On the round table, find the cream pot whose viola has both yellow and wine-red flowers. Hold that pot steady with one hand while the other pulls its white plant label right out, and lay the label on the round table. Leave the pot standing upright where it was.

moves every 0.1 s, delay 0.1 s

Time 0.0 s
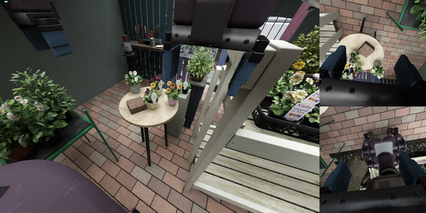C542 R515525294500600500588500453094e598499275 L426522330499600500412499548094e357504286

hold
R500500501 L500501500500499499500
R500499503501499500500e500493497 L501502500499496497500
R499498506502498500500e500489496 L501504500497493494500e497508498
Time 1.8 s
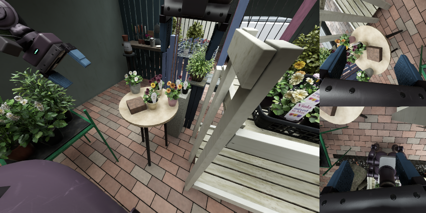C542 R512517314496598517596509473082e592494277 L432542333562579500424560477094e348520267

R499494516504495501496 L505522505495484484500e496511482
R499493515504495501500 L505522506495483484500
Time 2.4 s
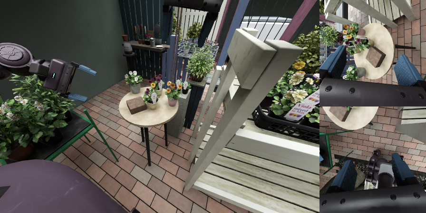C542 R511514324492596525598512484069e591494278 L435555337581556518459575449094e346528258

R499494513505494501496 L506521507496483485500
R500494512504495501500 L506521508495482485500
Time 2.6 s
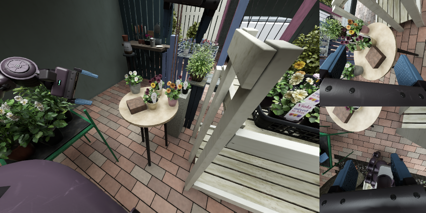C542 R511512327491596527598513488065e590494278 L436559338584548526474577442094e346531256

R499494512504495500496 L507521509495482485500
R498494513504495501500 L507521509495483485500
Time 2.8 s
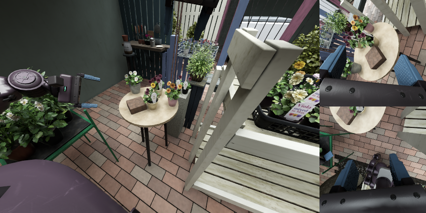C542 R511511329489595530599514492061e590494278 L437563340585540535489577437094e346535255

R499494512504494501496 L508521509495483485500
R500495511504494501500 L509521510495483485500
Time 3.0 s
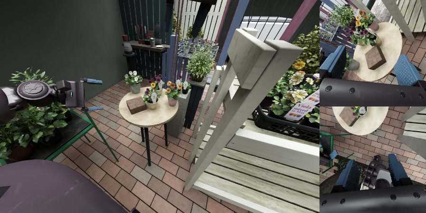C542 R510510332487594533599515497053e589494279 L439569342583531546509575434094e347542254

R500494511504495500500 L510521510496482485500
R499495510504495500500 L511521511495482485500
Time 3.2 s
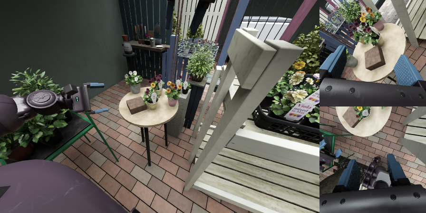C542 R510509334486593534599515501053e589495279 L441572343581525553521572434094e347544255

R499494510504495501500 L512521511495483485500
R500495510504494501500 L513521513495483486500e509531515
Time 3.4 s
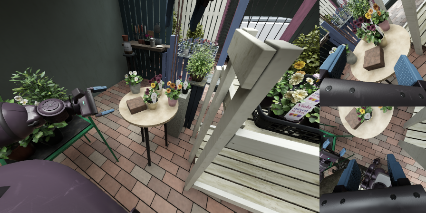C542 R510507336484592536599515506053e589495279 L443577346575517564540565436094e349552258

R500495510504494501500 L515521513495482486500
R499496510504494500500 L516521514494482486500
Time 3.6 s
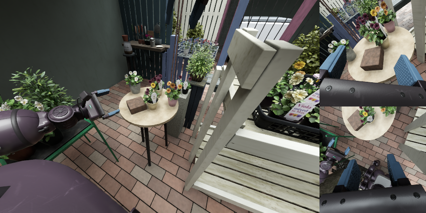C542 R510506338482591538598516509053e588495279 L445580348570513570550560438094e350555259

R499494509504495500500 L518519514494483485500
R498494507504495501500 L520520515494483485500
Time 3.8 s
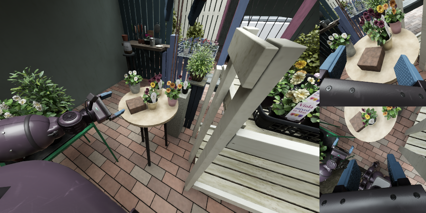C542 R509505340480590540598515514053e588495279 L449584351560509580567550445094e354567264

R499496507503494501500 L523521516494483486500
R500497508503494501500 L526522518494482486500
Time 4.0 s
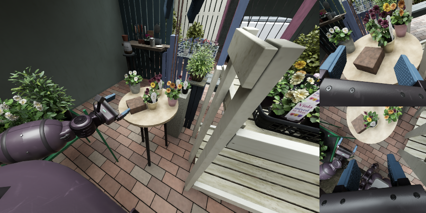C542 R509503341478588541597516518053e588495280 L453588354550506586578540452094e360578268

R500496508503494500500 L528521518494483486500
R498495506504495500500 L531521519494483485500
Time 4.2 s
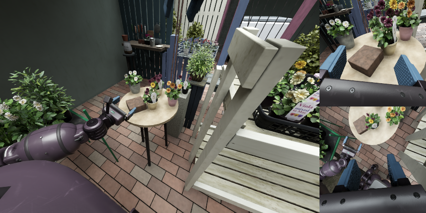C542 R509503342476588542596516522053e588496280 L456591357543505590585533458094e364583269

R498496506504495500500 L534522521493483485500
R499497506504494501500 L538522523493483485500
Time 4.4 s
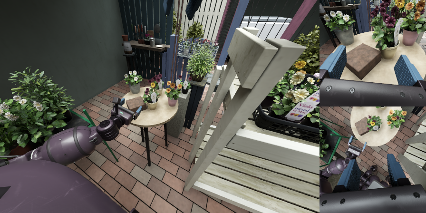C542 R509502344475587543595515526053e588496280 L462596361532505595592523468094e374595272

R500497506503494501500 L541522524493484486500
R500497505503495500500 L540520522493485487500
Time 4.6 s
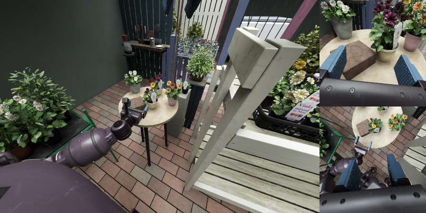C542 R509501345472585544594515531053e588497280 L471601367518507598598509481094e395611275

R499498504503496500500 L537518519494487488500
R499498502503496500500 L529514515495490490500
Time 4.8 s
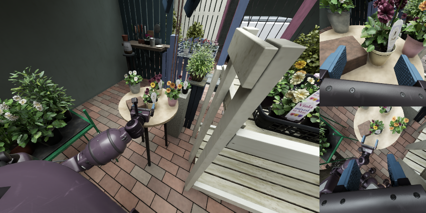C542 R509501346471584545593514534053e588497280 L479605371509510599600499491094e409617277

R499499501 L522510511497493493500
R500499501501498500500 L512505507498496496500
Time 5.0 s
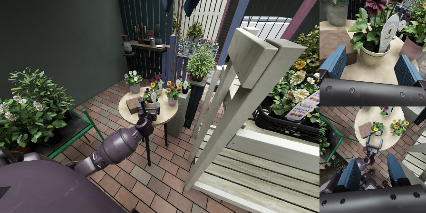C542 R508501347469583546592514536053e588497280 L484608374504512599600493496094e414619277

hold
L501501500
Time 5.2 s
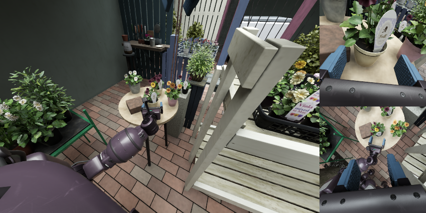C542 R508500347469583546592513538053e588497280 L487609376501514599599490500094e420620278

L500500500500500500500
hold
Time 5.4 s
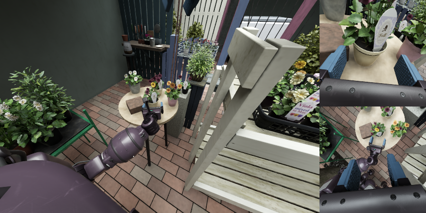C542 R508500347469583546591514538053e588497280 L487609376501514599599490500094e420620278

hold
L500501501
L500504504e500496502
